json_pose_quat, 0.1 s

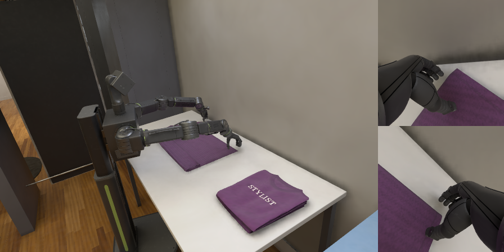R 692 -23 34, -3 -1 -100, 97 26 -4, 56, tips 13 5 104, 18 73 105, 3 74 105, -11 74 102, -22 73 92. L 662 493 38, -2 -3 -100, -55 -83 4, 56, tips 12 -5 105, 18 -73 106, 3 -74 105, -11 -74 102, -24 -76 91. Base. Camera 192 -1273 804, 17 90 -41, 96 -23 -12
{"right": {"position": [0.692, -0.023, 0.034], "rotation": [0.009, -0.609, -0.793, 0.015], "gripper": 0.056, "thumb": [0.013, 0.005, 0.104], "index": [0.018, 0.073, 0.105], "middle": [0.003, 0.074, 0.105], "ring": [-0.011, 0.074, 0.102], "little": [-0.022, 0.073, 0.092]}, "left": {"position": [0.662, 0.493, 0.038], "rotation": [0.018, 0.958, -0.287, -0.006], "gripper": 0.056, "thumb": [0.012, -0.005, 0.105], "index": [0.018, -0.073, 0.106], "middle": [0.003, -0.074, 0.105], "ring": [-0.011, -0.074, 0.102], "little": [-0.024, -0.076, 0.091]}, "base": [0.000, 0.000, 0.000]}

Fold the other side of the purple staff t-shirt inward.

{"right": {"position": [0.691, -0.023, 0.034], "ring": [-0.010, 0.074, 0.102], "little": [-0.023, 0.075, 0.092]}, "left": {"position": [0.662, 0.494, 0.037], "rotation": [0.015, 0.959, -0.283, -0.004], "ring": [-0.010, -0.074, 0.102], "little": [-0.023, -0.075, 0.092]}}
